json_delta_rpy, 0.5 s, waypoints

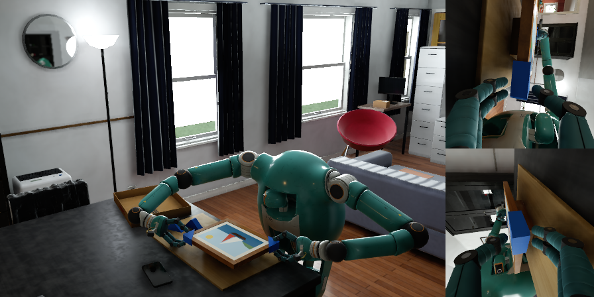R 527 -197 979, -31 93 -22, 7 -21 -98, 39, tips 0 -29 146, 12 27 147, -12 27 147. L 352 139 978, 10 -97 -22, 2 -22 98, 39, tips 0 29 145, 12 -27 147, -12 -27 147. Base. Camera 1546 937 1772, -72 -64 -27, -67 75 -2

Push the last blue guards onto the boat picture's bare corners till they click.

{"right": {"position": {"x": 4.8, "y": -33.3, "z": 25.4}, "rotation": {"roll": -7.1, "pitch": 8.6, "yaw": -2.2}, "grip": 0.35, "thumb": {"thumb_x": 0.0, "thumb_y": -3.0, "thumb_z": 0.0}, "index": {"index_x": 0.0, "index_y": 3.0, "index_z": 0.0}, "middle": {"middle_x": 0.0, "middle_y": 3.0, "middle_z": 0.0}}, "left": {"position": {"x": 8.3, "y": 1.0, "z": 51.6}, "rotation": {"roll": 4.9, "pitch": -10.1, "yaw": -1.4}, "grip": 0.36, "thumb": {"thumb_x": 0.0, "thumb_y": 3.0, "thumb_z": 1.0}, "index": {"index_x": 0.0, "index_y": -2.9, "index_z": 0.0}, "middle": {"middle_x": 0.0, "middle_y": -4.0, "middle_z": 0.0}}, "base": {"forward": -0.1, "left": 0.0, "turn_left": 0.0}}
